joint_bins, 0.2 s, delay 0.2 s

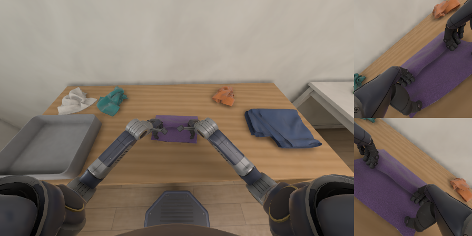R joints 44 28 -79 103 10 -77 40, 472 -81 819, -4 8 -100, 100 6 -4, 43, tips 15 18 124, 21 75 125, 4 76 126, -13 77 122, -28 78 109. L joints 56 32 -87 104 18 -68 32, 476 107 821, 0 -9 -100, -98 18 -1, 53, tips 15 -13 124, 21 -81 125, 4 -81 125, -13 -81 122, -28 -84 109. Torso joints 573. Base. Head 0 52. Camera 107 0 1427, 62 0 -79, 0 -100 0

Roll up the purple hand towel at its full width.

128 128 128 128 128 128 128 116 128 128 128 128 128 128 128 128 128 128 128 128 128 128 128 124 130 131 125 131 127 128 83 128 125 128 128 131 128 128 130 128 128 128 128 128 128 128 128 128 128 128 128 128
